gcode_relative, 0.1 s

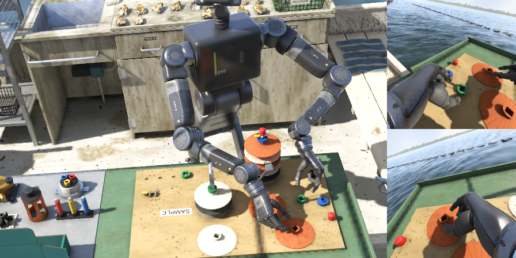R 708 -68 60, 43 63 -64, 82 -57 0, 24, tips 15 20 125, 15 74 126, 7 43 74, -10 41 66, -21 39 59. L 576 83 52, 41 -56 -72, -81 -58 0, 30, tips 15 -16 125, 15 -78 126, 7 -44 74, -10 -40 66, -21 -39 60. Base. Camera 1807 -693 1538, -74 22 -64, 34 94 -8

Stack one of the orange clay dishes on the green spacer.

T1 G91 G1 X4.6 Y5.2 Z-6.0
